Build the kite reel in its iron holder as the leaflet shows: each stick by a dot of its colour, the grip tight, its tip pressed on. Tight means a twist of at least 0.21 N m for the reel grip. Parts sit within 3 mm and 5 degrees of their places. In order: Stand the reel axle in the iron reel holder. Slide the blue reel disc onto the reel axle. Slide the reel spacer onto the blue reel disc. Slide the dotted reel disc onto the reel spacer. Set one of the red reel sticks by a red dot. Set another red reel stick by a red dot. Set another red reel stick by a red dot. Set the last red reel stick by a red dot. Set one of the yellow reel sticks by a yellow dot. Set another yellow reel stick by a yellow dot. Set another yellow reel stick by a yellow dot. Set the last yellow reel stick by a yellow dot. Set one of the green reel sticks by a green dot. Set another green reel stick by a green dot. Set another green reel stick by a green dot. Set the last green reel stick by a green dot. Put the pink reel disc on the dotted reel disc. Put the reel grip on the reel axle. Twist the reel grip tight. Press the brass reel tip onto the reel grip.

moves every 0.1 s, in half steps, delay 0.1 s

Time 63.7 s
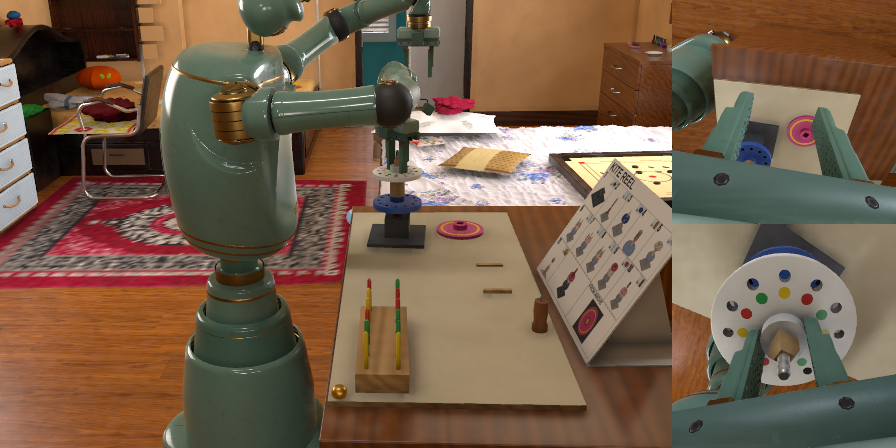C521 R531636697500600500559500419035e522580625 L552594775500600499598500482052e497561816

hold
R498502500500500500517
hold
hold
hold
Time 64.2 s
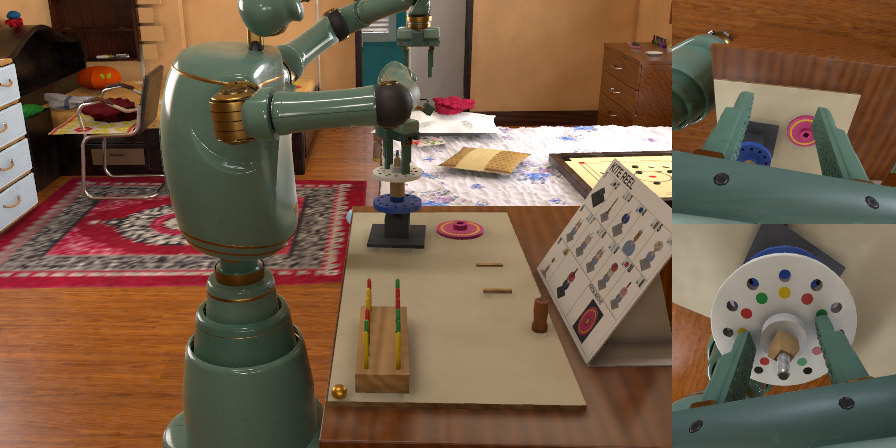C521 R531636697500600501559500419052e522580625 L552594775500600499598500482052e497561816

R500498500
R500480498
R500456500e498478502
R500436500
R498432496
R500446476
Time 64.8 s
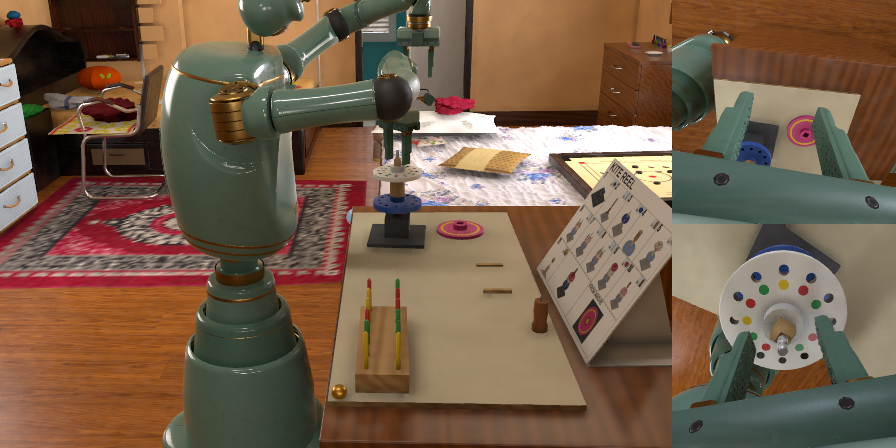C521 R531628697500600500559500419052e521575625 L552594775500600499598500482052e497561816

R502468450500498500500
R501494422
R501514406
R501524398498498500500e473532408
R501526396
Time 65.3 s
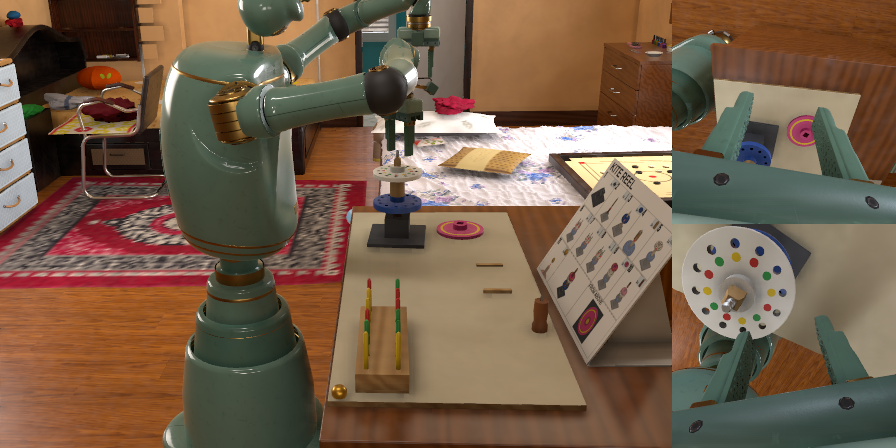C521 R532622682501600501559500420052e517571610 L552594775500600499598500482052e497561816

R501526396498498502500
R501526398500498502500
R501526398500498500500
R501526396498498500500
R501524398498498500500
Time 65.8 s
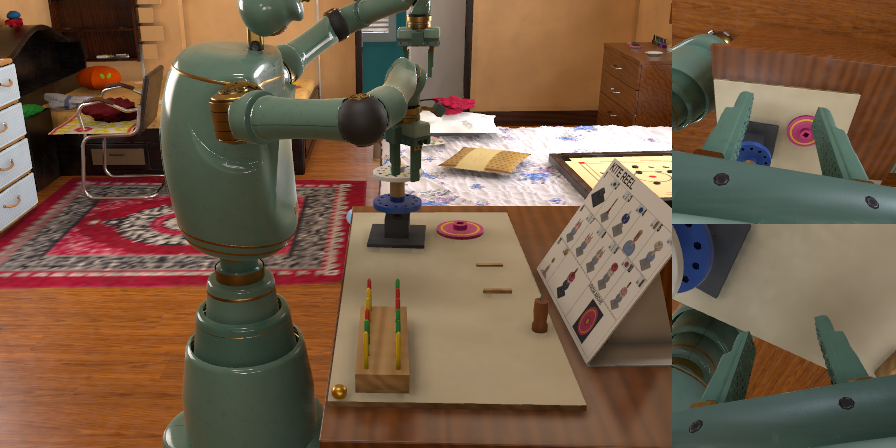C521 R532629654501600501561501421052e505580586 L552594775500600499598500482052e497561816

R499524396498498502500
R493524398
R487526400498498500495
R479526402
R473526400498498500490
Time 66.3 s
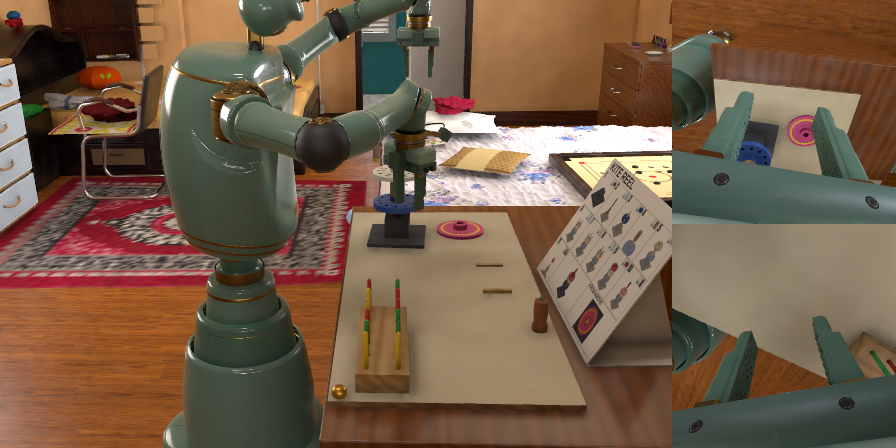C521 R532636627500600501563500422047e486586570 L552594775500600499598500482052e497561816

R465524404500498500500
R457522408500498500491
R449522410498498500500
R445522414498498500500
R445522416
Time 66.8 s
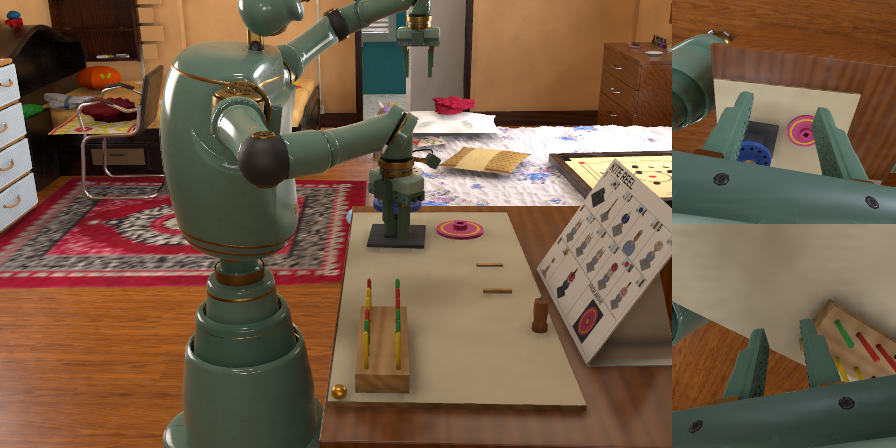C521 R522642601501600501564500423028e462588559 L552594775500600499598500482052e497561816

R447522420500498500500
R457522438
R470520456498498502497
R486516478
R496514492500500500500
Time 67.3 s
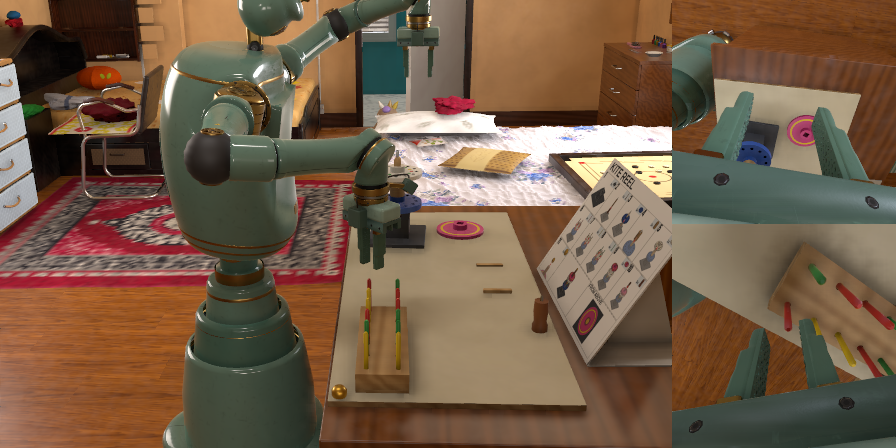C521 R510649582500600500566500425025e442586557 L552593775500600499598500482052e497561816

R498510498
R498504500
hold
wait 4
R500498502
hold
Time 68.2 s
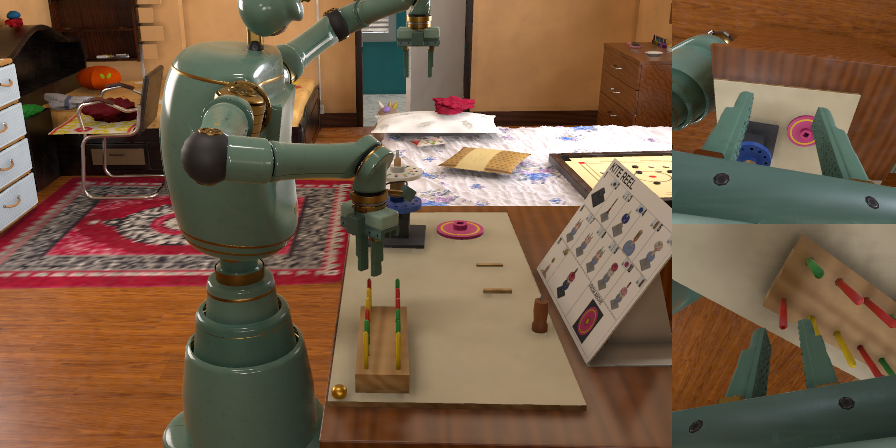C521 R509651581500600500566500425025e441586557 L552594775500600500598500482052e497561816

hold
hold
R498516500
R496530498
R496530498
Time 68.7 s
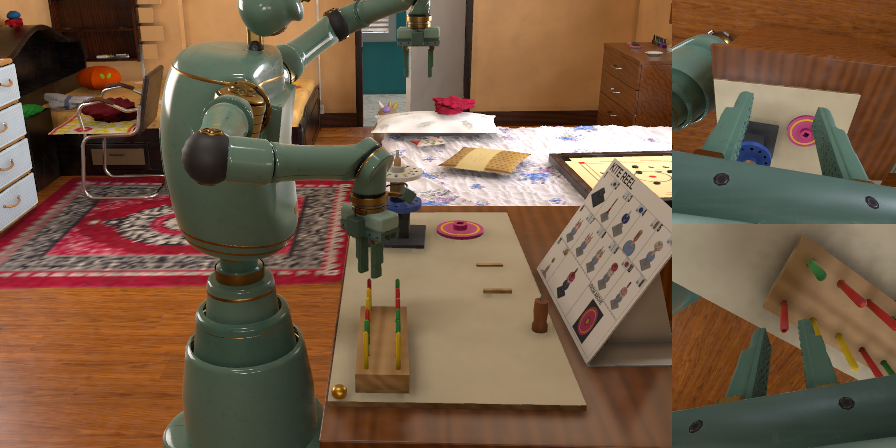C521 R509653581500600500566500425025e442586557 L552594775500600499598500482052e497561816

R498524498
R498514500
hold
hold
R500498500500500500475
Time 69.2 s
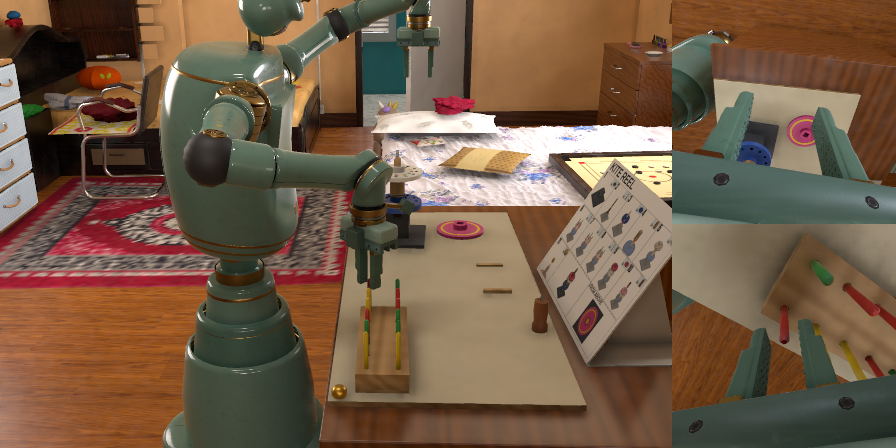C521 R509657581500600500566500425025e442586557 L552594775500600499598500482052e497561816

hold
hold
hold
R498496500
R500476500
R502452502
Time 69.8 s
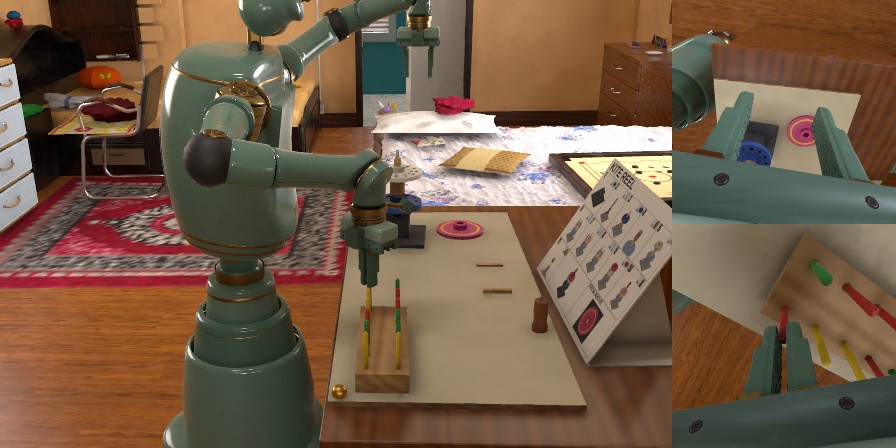C521 R509657581500600500566500425007e442586557 L552594775500600500598500482052e497561816

R508440512
R516436528
R534448554
R551460576
R559468585
